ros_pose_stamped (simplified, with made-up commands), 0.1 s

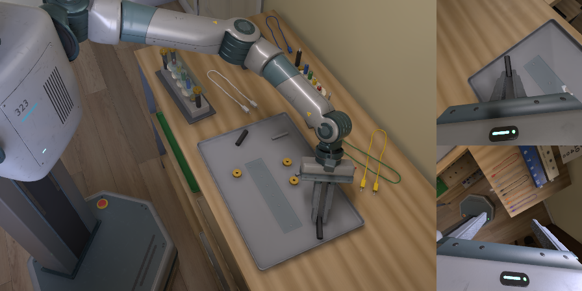R 332 -502 1227, 0 0 -100, 0 -100 0, 128. L 760 80 800, 8 -49 -87, -99 -17 0, 16. Base. Camera 643 -458 1789, -17 57 -80, 97 26 -2
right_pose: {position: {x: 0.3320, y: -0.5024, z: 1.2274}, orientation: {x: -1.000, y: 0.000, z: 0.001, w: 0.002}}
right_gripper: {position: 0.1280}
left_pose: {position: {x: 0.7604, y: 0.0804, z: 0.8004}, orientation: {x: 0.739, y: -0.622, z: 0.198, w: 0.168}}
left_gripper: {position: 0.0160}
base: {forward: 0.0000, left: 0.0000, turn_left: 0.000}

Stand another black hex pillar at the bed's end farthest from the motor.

right_pose: {position: {x: 0.3323, y: -0.5024, z: 1.2273}, orientation: {x: -1.000, y: 0.000, z: 0.001, w: 0.001}}
left_pose: {position: {x: 0.7613, y: 0.0814, z: 0.8201}, orientation: {x: 0.740, y: -0.623, z: 0.194, w: 0.165}}
left_gripper: {position: 0.0000}
base: {forward: 0.0000, left: -0.0001, turn_left: 0.000}
